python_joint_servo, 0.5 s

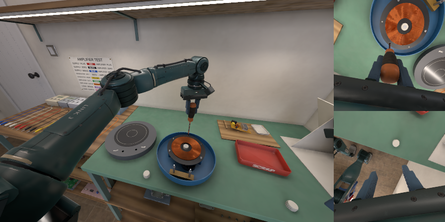R joints 102 73 -89 121 -81 99 10, 367 -310 175, 0 -1 -100, 64 -77 0, 56. L joints 103 10 -93 51 99 -98 -106, 588 84 211, 0 1 -100, -54 84 1, 29. Torso joints 335. Base. Camera 113 32 487, 80 30 -51, 35 -94 0
right.servo_j([1.777, 1.267, -1.550, 2.110, -1.407, 1.735, 0.166])
right.gripper.move(0.056)
left.servo_j([1.790, 0.173, -1.618, 0.885, 1.735, -1.707, -1.850])
left.gripper.move(0.029)
torso.move(0.335)
base.move(0.000, 0.000, 0.000)

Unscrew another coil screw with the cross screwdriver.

right.servo_j([1.778, 1.266, -1.550, 2.108, -1.406, 1.736, 0.166])
left.servo_j([1.799, 0.185, -1.648, 0.905, 1.765, -1.694, -0.668])
left.gripper.move(0.000)
